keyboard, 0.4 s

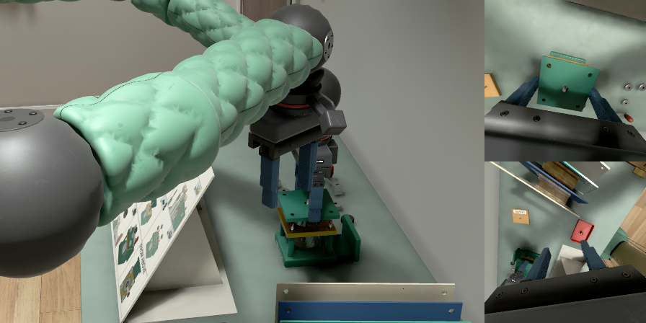R 73 533 938, 0 100 0, -72 0 -70, 58. L 133 733 1253, 0 100 0, -16 0 99, 96. Camera 845, 1 46 89, 100 -2 0

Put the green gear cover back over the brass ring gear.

L> a1 f9 x8
